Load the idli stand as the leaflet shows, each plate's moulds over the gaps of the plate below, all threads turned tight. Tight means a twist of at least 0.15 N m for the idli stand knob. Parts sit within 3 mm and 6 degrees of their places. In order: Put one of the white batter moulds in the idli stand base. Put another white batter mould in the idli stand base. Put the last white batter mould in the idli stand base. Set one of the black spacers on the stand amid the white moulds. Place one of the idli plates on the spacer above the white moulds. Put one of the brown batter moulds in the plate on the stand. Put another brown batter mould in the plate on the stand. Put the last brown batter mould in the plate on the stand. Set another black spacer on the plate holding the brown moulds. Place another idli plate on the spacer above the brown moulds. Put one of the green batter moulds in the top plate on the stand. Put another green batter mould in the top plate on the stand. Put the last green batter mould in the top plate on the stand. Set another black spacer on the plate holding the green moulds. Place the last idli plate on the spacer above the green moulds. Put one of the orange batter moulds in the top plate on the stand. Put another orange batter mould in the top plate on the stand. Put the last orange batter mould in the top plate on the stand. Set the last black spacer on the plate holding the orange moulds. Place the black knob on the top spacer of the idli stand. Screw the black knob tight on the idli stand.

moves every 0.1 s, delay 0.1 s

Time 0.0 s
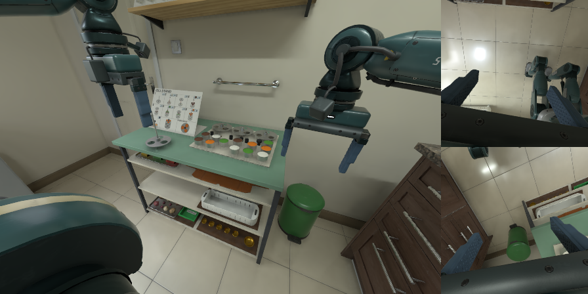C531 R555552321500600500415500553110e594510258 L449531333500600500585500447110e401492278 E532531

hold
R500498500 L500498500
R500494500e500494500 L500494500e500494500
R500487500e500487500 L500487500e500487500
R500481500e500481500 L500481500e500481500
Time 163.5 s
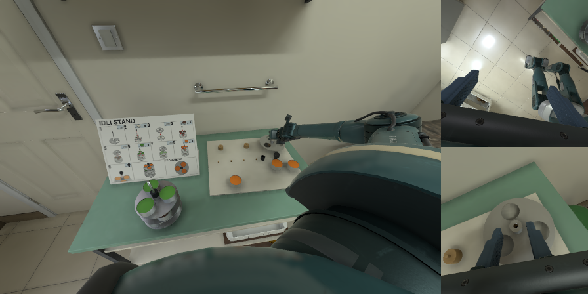C542 R579630417506571570600500492039e600551320 L384526224500600500583500556110e415488157 E466541

hold
R499500501
R500501505
R500503509
R500510511
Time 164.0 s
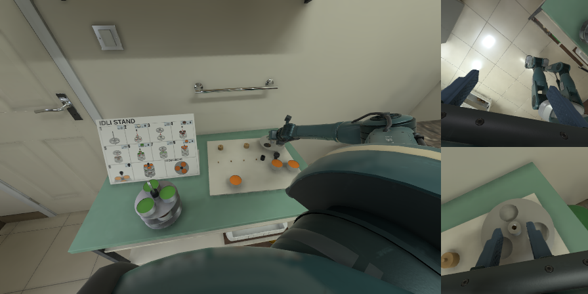C542 R580631419508570571599499490039e599552321 L384526224500600500583500556110e415488157 E466541

R500517510
R501518506
R501513502
R501506500
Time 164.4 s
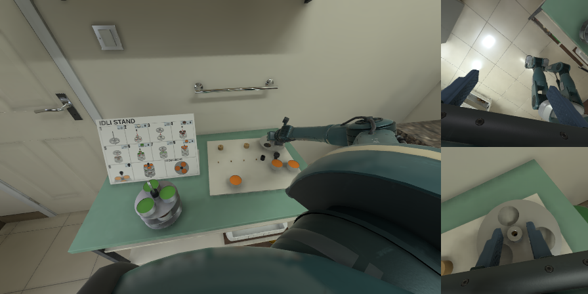C542 R580637422507571570599500490039e595557324 L384526224500600500583500556110e415488157 E466541

R499502500
hold
R500500500500500500461
hold
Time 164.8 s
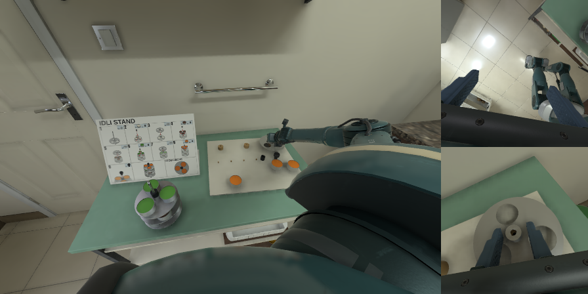C542 R580639423507570571599499490039e594558324 L384526224500600500583500556110e415488157 E466541

hold
hold
hold
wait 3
R501492500
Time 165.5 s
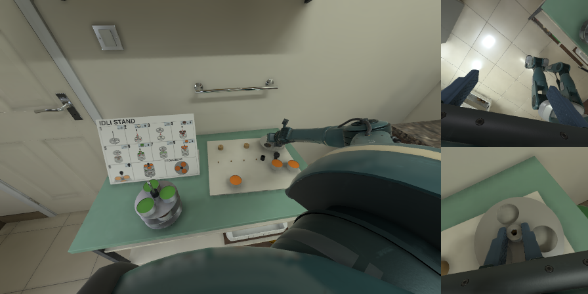C542 R580639423507570571600500490023e594558324 L384526224500600500583500556110e415488157 E466541

R500483499
R495470496500498500500
R486464490500495500500
R472468480500490500500
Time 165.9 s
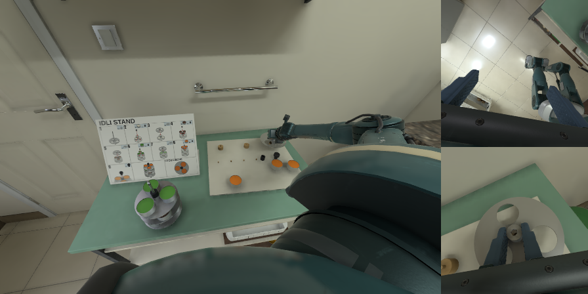C542 R579631421506571570600499492023e597554323 L384526224500600500583500556110e415488157 E466541

R461479471500486500500
R456484467500484500500
R455485467500483501500
R454485466500483501500
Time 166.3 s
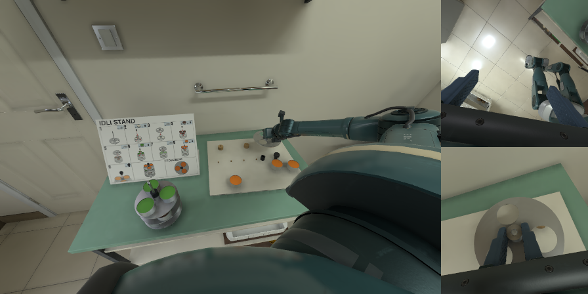C542 R566622411495571571600499508023e604547317 L384526224500600500583500556110e415488157 E466541

R455485466500483500500
R455485466500484500500
R454485465500483500500
R454485465500483500500
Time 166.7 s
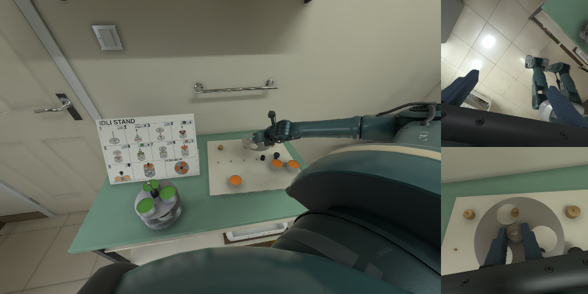C542 R545615395476571567594500534023e607543314 L384526224500600500583500556110e415488157 E466541

R455485465500483500500
R456484465500484501500
R456484465500484501500
R456485465500484500500
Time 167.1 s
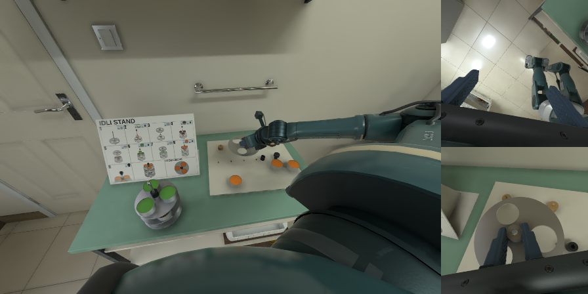C542 R526609381461571559584500555023e608542313 L384526224500600500583500556110e415488157 E466541

R456485465500483500500
R457485465500483500500
R457485464500483500500
R456485464500484500500e487509515
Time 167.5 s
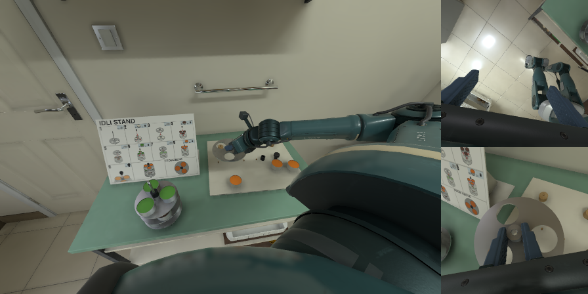C542 R508603366449571548568499573023e606544315 L384526224500600500583500556110e415488157 E466541

R456484465500484500500e484508517
R456484464500484501500
R457486463500483500500
R457488463500483500500
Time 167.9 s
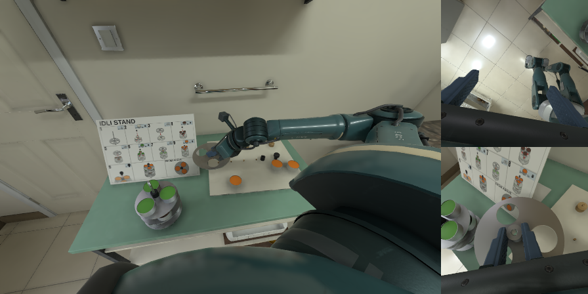C542 R490597351439571535549499587023e599548322 L384527224500600500583500556110e415488157 E466541

R457489464500484500500
R457491463499484501500e464513521
R457494463500483501500e462509521
R458496463500483500500
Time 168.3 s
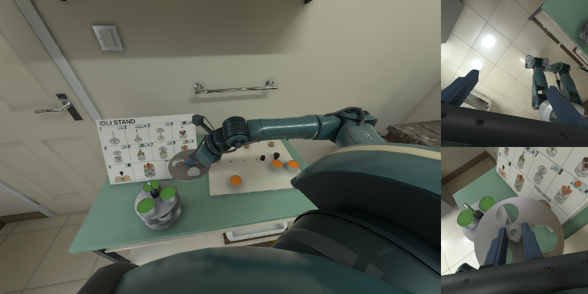C542 R472593336432571519527500596023e586554331 L384527224500600500583500556110e415488157 E466541

R460498465500485500500
R470499474500489500500
R481500482500492501500
R491499491
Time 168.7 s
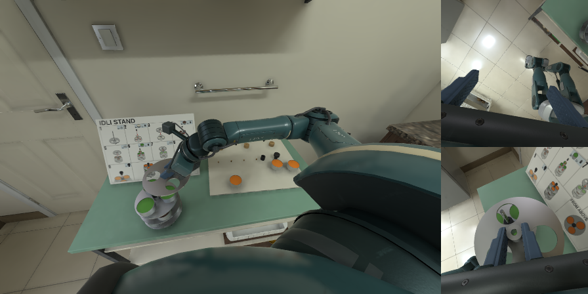C542 R457592323430571506508499600023e569558338 L384526224500600500583500556110e415488157 E466541

hold
R500499500500500500500
hold
R499500501
R495500500
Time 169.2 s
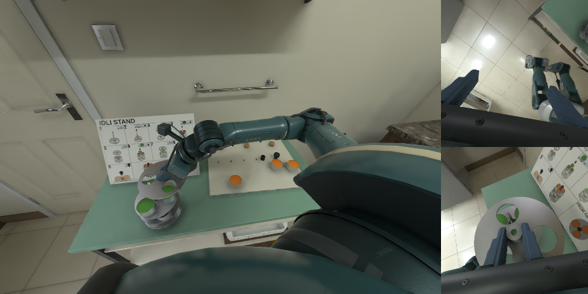C542 R456592322429571504506500600023e567558339 L384526224500600500583500556110e415488157 E466541

R488500498
R479500496
R473500496
R476501497
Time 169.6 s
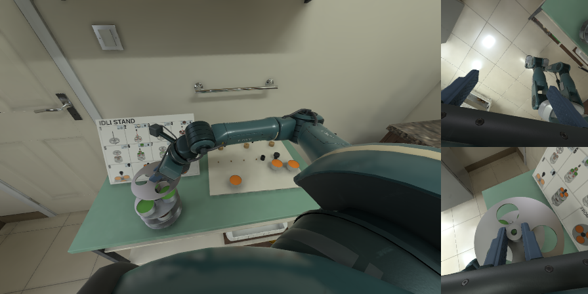C542 R449592321429571504506500600023e561560340 L384526224500600500583500556110e415488157 E466541

R485502498500501500500
R493502498
hold
hold
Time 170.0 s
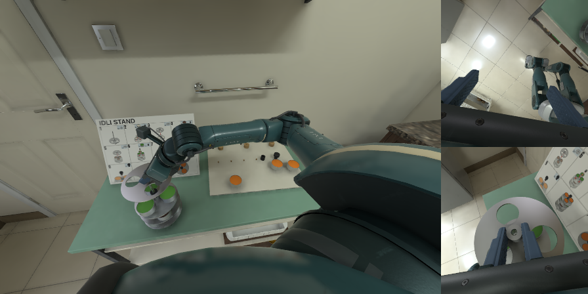C542 R443593320430571505507500600023e553562340 L384526224500600500583500556110e415488157 E466541

hold
R501500500
R501503500
R500505500
R500506501
R500505500
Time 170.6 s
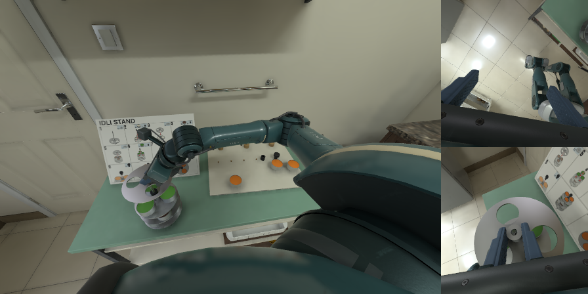C542 R444594320430571505507500600023e553563340 L384526224500600500583500556110e415488157 E466541

R501504500
hold
hold
hold
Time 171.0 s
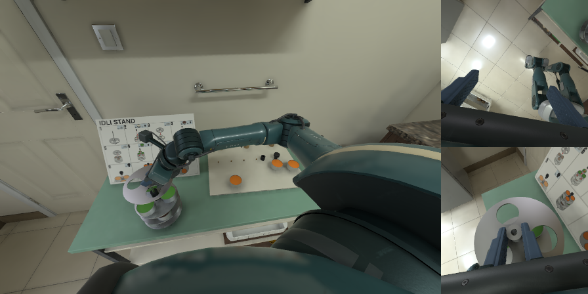C542 R444596320429571505506500600023e554563340 L384526224500600500583500556110e415488157 E466541

R500503500
R500508500
R500515500e500504498
R501520500e502506497
R501522501e503507497
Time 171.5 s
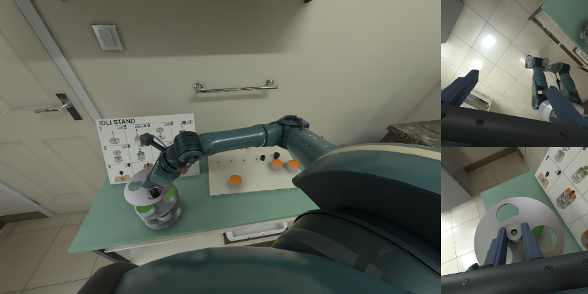C542 R443599320430571505506500600023e554565339 L384526224500600500583500556110e415488157 E466541

R501521501e502509496
R501515501
R500510501
hold
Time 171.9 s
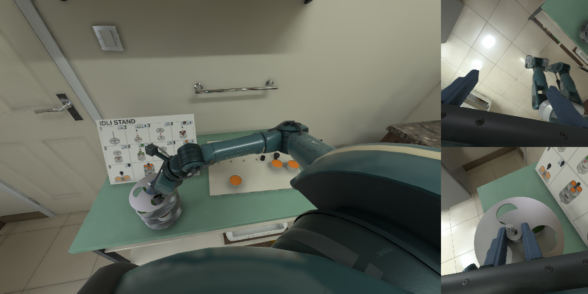C542 R444607320429571504506500600023e555568338 L384527224500600500583500556110e415488157 E466541

hold
hold
R501500501500500500513
hold
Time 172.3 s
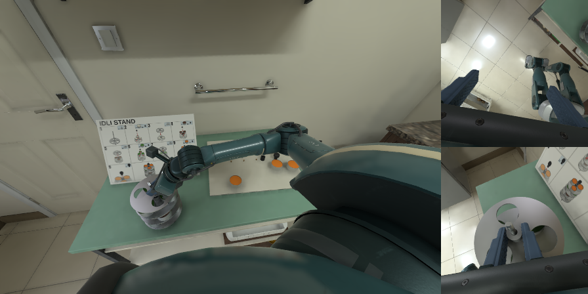C542 R444609320430571504506500600023e555569338 L384527224500600500583500556110e415488157 E466541

hold
hold
R503497499
R509492499
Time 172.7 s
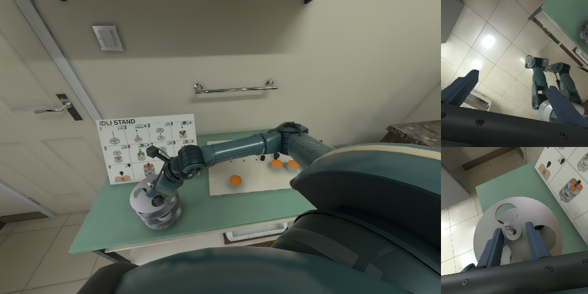C542 R444609320430571504506500600036e555569338 L384527224500600500583500556110e415488157 E466541

R521487500500500499500
R535483502500501497500
R546492509500501493507
R553509519499502486500
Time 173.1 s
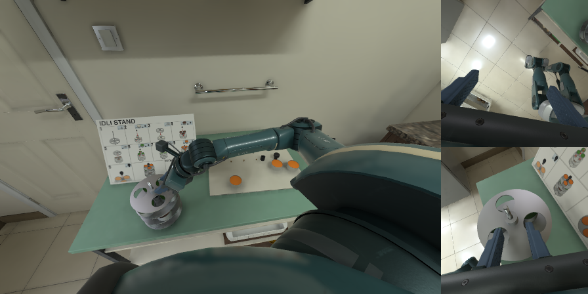C542 R454604321432573505507500600036e563565338 L384527224500600500583500556110e415488157 E466541

R557524526498503481513
R558528528498503479500e529483493
R559528529497503479506e524483493
R559527529497503479500
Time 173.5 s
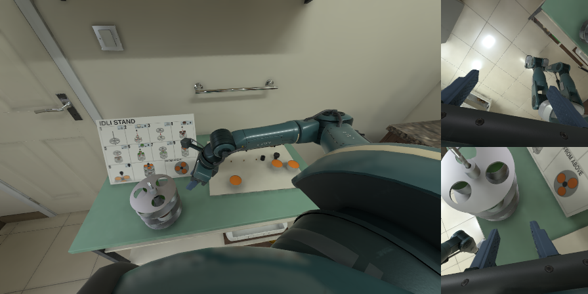C542 R478612331453588506511499599053e577558335 L384527224500600500583500556110e415488157 E466541

R559527528497503479505
R559526528497503479500
R558526527497504479505
R555526525497504480500
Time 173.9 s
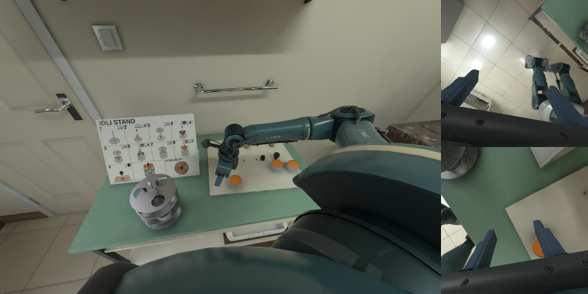C542 R503623343481598503515500599065e585553332 L384526224500600500583500556110e415488157 E466541

R543524520498502485500
R526520513499501491500
R511514506500501495500
R503507502
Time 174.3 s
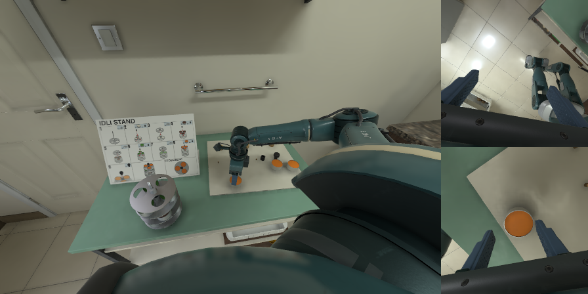C542 R518633350499600500519500598066e587554330 L384526224500600500583500556110e415488157 E466541

R500501500500500500500
hold
hold
R501504501
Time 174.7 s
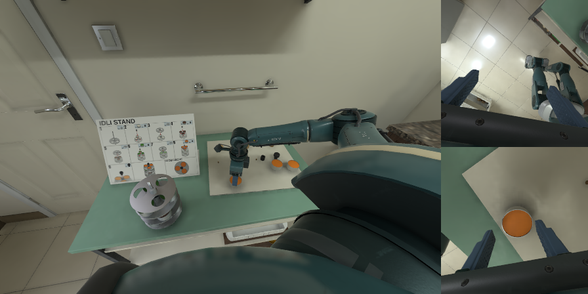C542 R519633350500600500519500598066e587554330 L384526224500600500583500556110e415488157 E466541

R502509502
R503517502
R502522502
R501520501
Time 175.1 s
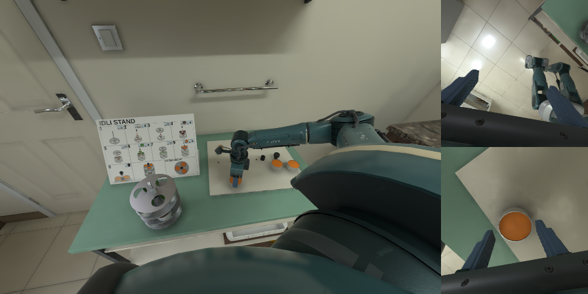C542 R519638351500600500519500598066e587556330 L384526224500600500583500556110e415488157 E466541

R501514500
R500507500
R500502500
hold
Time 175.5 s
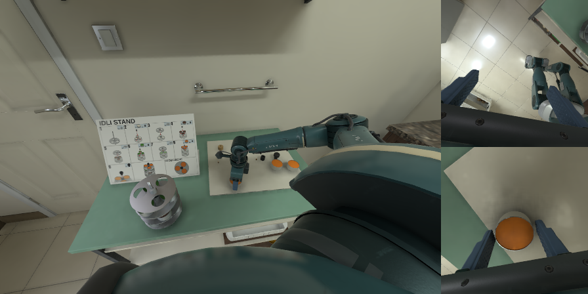C542 R520643351500600500519500598066e585558331 L384526224500600500583500556110e415488157 E466541

R500500500500500500460
R500500500500500500460
R500500500500500500460
R500500500500500500460
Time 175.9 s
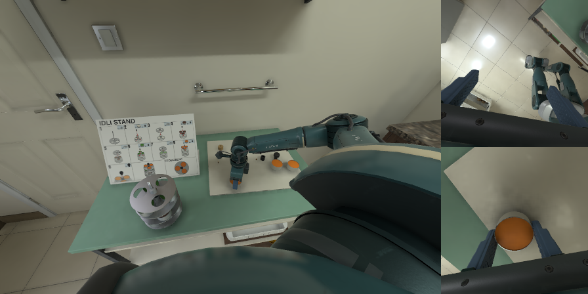C542 R520643351500600500519500598055e585558331 L384526224500600500583500556110e415488157 E466541

R500500500500500500490
R500500500500500500490
R500500500500500500490
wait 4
R500492500
R500482500
R498468499e505486500
R493461497500498500500
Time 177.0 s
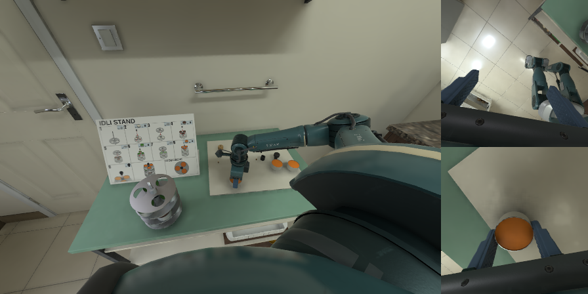C542 R520641351500600500519500598054e586557330 L384526224500600500583500556110e415488157 E466541

R478462494500494500500
R463470489500491499500
R454475487500489499500
R451477486500488500500
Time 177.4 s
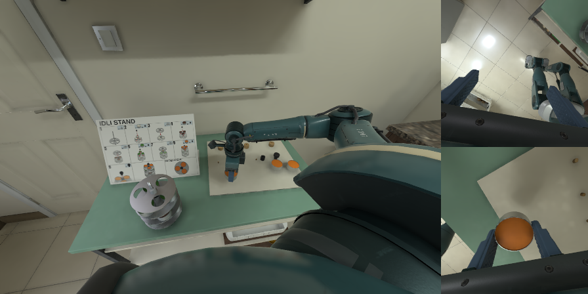C542 R511626349500600500512500599054e583554333 L384527224500600500583500556110e415488157 E466541

R451478486500488500500
R451478485500487500500
R451478485500487500500e454494513
R451479486500488501500e453492510
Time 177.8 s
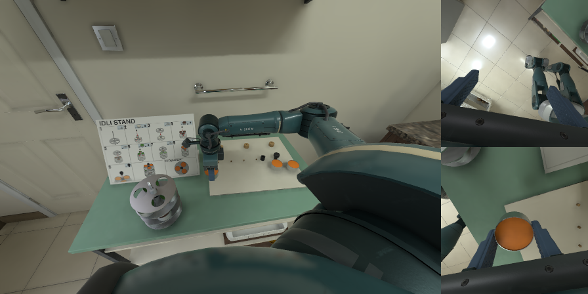C542 R491616343501600501494500600054e565555340 L384527224500600500583500556110e415488157 E466541

R451478486500488501500e450495506
R452478486500488500500e452494503
R451478486500488500500
R451479486500488500500
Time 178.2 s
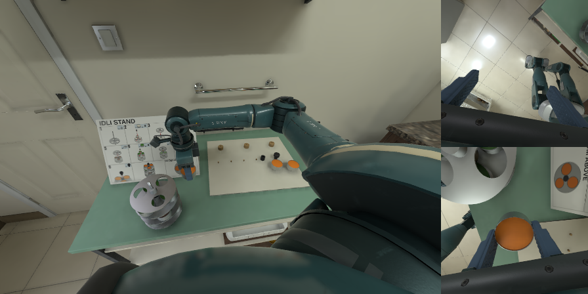C542 R470607337500600500476500597054e545552343 L384526224500600500583500556110e415488157 E466541

R454487486500489501500
R460496488500490501500
R476508493500494500500
R491514498
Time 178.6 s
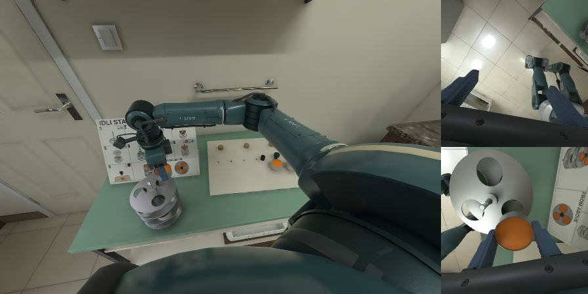C542 R453601332500600500463500593054e526549341 L384526224500600500583500556110e415488157 E466541

R499512500
R501504501500500501500
hold
hold
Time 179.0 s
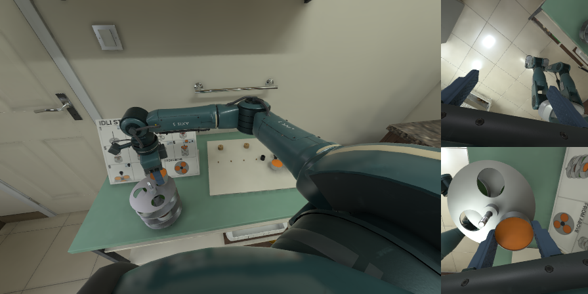C542 R449605331500600500459500591054e523551340 L384526224500600500583500556110e415488157 E466541

R500501500
R500503499
R500505499
R500505499
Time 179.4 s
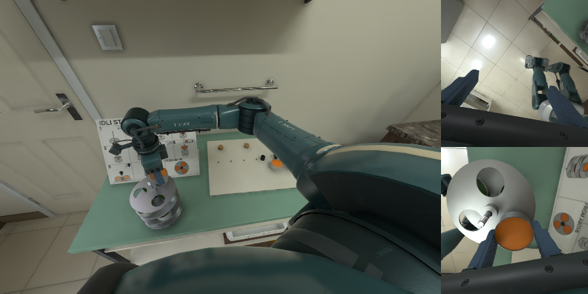C542 R449606331500600500459500591054e524551340 L384526224500600500583500556110e415488157 E466541

R500505499
R500506500
R500506500
R500506500
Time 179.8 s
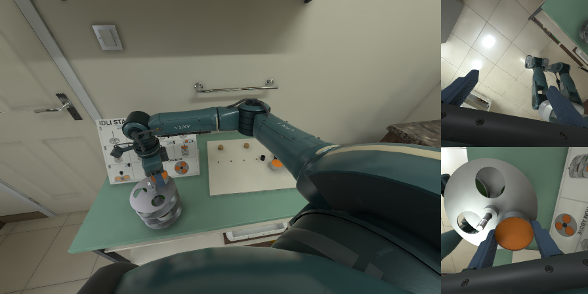C542 R449608330500600500459500591054e524552339 L384526224500600500583500556110e415488157 E466541

R500505500
hold
hold
R500500500
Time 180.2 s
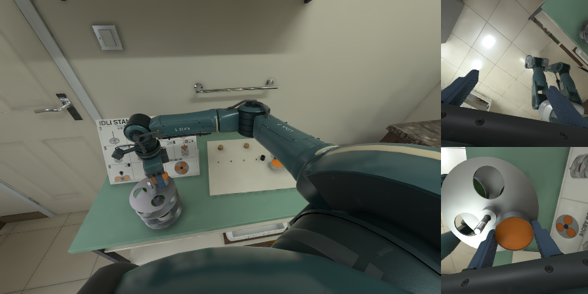C541 R449610330500600500459500591054e524553339 L384526224500600500583500556110e415488157 E466541

hold
hold
hold
hold
R500500500500500500511
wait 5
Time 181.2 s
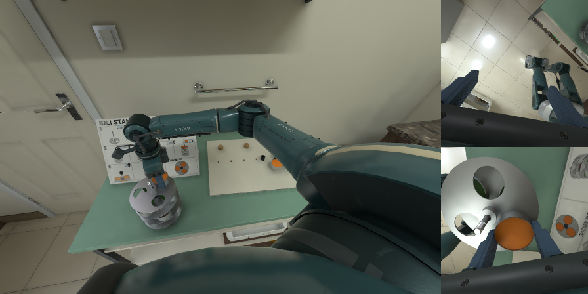C542 R449610330500600500459500591054e524553339 L384526224500600500583500556110e415488157 E466541

hold
hold
R500497500
R500491501
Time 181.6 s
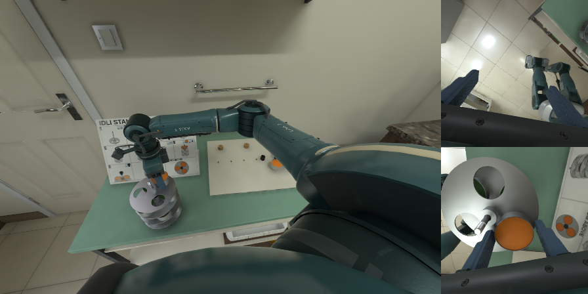C542 R449610330500600500459500591065e524553339 L384526224500600500583500556110e415488157 E466541

R505484503500502500500
R514478506500506499500
R528483511501511499500
R544497517501517498500
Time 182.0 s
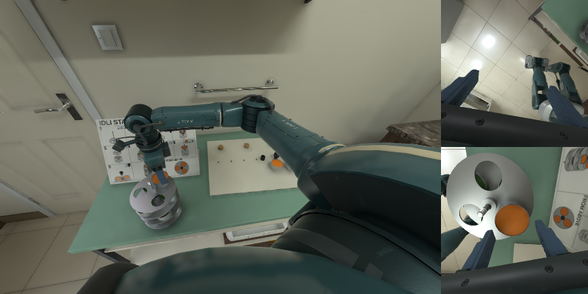C542 R453602332501600500464500593065e526550340 L384526224500600500583500556110e415488157 E466541

R554509521500521498500
R559514522500523497500
R559514521500523497500
R557514521500523497500
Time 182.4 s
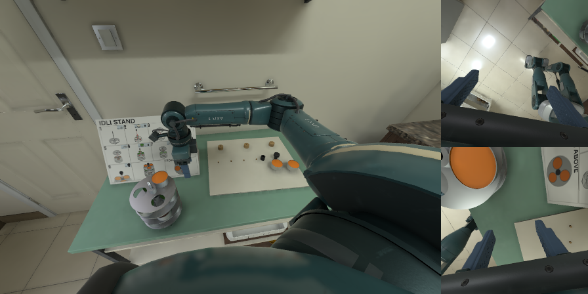C542 R475606340504600501493500600065e546551343 L384526224500600500583500556110e415488157 E466541

R558514522500523498500
R557514521499523498500
R558514521499523497500
R558513521499523497500
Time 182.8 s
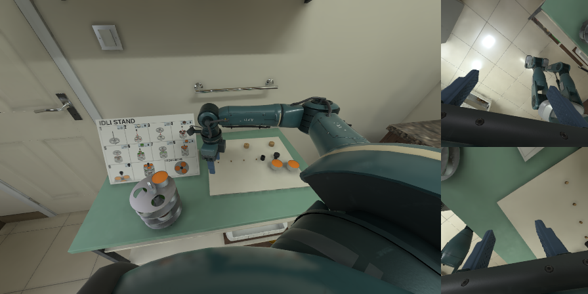C542 R499612349506600498527500596065e568552340 L384526224500600500583500556110e415488157 E466541

R557513521499523498500
R557513521499523498500
R557514521499523498500
R558514521499523498500
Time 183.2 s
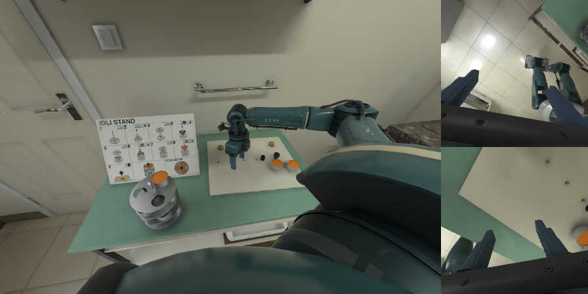C542 R520616357508600495554500584065e585550332 L384526224500600500583500556110e415488157 E466541

R557514521498523498500
R557514521498523498500
R556513520498522498503
R557513521499523498500
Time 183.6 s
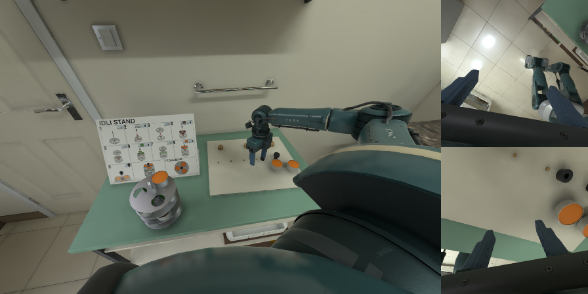C542 R544622365508599489578500562065e596548325 L384526224500600500583500556110e415488157 E466541

R554513520499522499500
R551515519498520499500
R542515516499516499500
R526515510499511499500
